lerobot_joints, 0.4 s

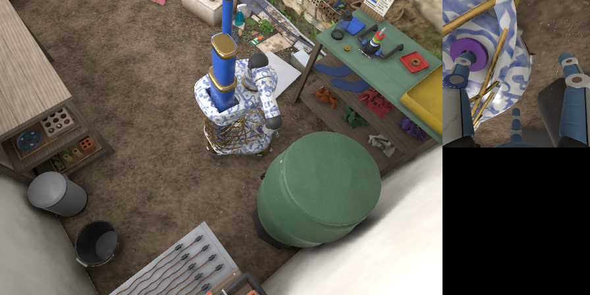R joints 103 109 16 107 20 -44 -33, 124 -184 295, 0 -8 -100, -3 -100 8, 142, tips 0 -82 147, 71 41 147, -71 41 146. Torso joints 400. Base. Camera -639 -836 2206, 20 35 -91, 88 -48 1
{"j1.pos": 102.7, "j2.pos": 109.4, "j3.pos": 16.1, "j4.pos": 107.3, "j5.pos": 20.2, "j6.pos": -43.6, "j7.pos": -32.6, "grip.pos": 100, "thumb_x.pos": 0.0, "thumb_y.pos": -82.3, "thumb_z.pos": 146.9, "index_x.pos": 71.1, "index_y.pos": 41.0, "index_z.pos": 146.8, "middle_x.pos": -71.2, "middle_y.pos": 41.0, "middle_z.pos": 146.4, "t1.pos": 399.8, "forward.pos": 0.0, "left.pos": 0.0, "turn_left.pos": 0.0}

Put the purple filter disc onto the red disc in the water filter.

{"j1.pos": 103.9, "j2.pos": 103.5, "j3.pos": 17.2, "j4.pos": 117.8, "j5.pos": 21.2, "j6.pos": -47.7, "j7.pos": -31.7, "grip.pos": 100, "thumb_x.pos": 0.0, "thumb_y.pos": -82.2, "thumb_z.pos": 147.0, "index_x.pos": 71.0, "index_y.pos": 41.0, "index_z.pos": 146.9, "middle_x.pos": -71.1, "middle_y.pos": 41.0, "middle_z.pos": 146.8, "t1.pos": 398.5, "forward.pos": -0.2, "left.pos": 0.0, "turn_left.pos": 0.0}
